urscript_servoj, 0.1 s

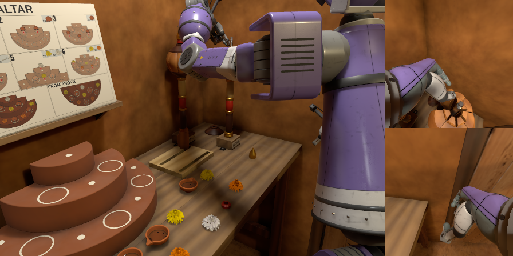R joints 63 50 -80 124 4 -94 140, 435 -183 69, 34 22 -91, 54 -84 0, 30, tips 16 16 107, 16 78 108, 6 43 74, -10 40 66. L joints 101 28 -27 66 68 -88 39, 658 158 451, -8 -66 -75, -99 -2 12, 9, tips 16 -29 125, 15 -64 125, 7 -43 74, -10 -40 66. Torso joints 442. Base. Camera -549 451 562, 92 -11 -37, -12 -99 -2
servoj([1.0954, 0.8715, -1.3932, 2.1714, 0.0712, -1.6370, 2.4485]) # right
rq_move(175) # right
set_thumb([0.016, 0.016, 0.107]) # right
set_index([0.016, 0.078, 0.108]) # right
set_middle([0.006, 0.043, 0.074]) # right
set_ring([-0.010, 0.040, 0.066]) # right
servoj([1.7588, 0.4911, -0.4647, 1.1605, 1.1861, -1.5390, 0.6795]) # left
rq_move(231) # left
set_thumb([0.016, -0.029, 0.125]) # left
set_index([0.015, -0.064, 0.125]) # left
set_middle([0.007, -0.043, 0.074]) # left
set_ring([-0.010, -0.040, 0.066]) # left
set_torso([0.442])
set_base([0.000, 0.000, 0.0000])

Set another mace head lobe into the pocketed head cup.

servoj([1.0959, 0.8715, -1.3929, 2.1702, 0.0719, -1.6360, 2.4480]) # right
rq_move(174) # right
servoj([1.7312, 0.5021, -0.4597, 1.2005, 1.1872, -1.5364, 0.6965]) # left
set_thumb([0.015, -0.029, 0.125]) # left
set_index([0.015, -0.063, 0.125]) # left
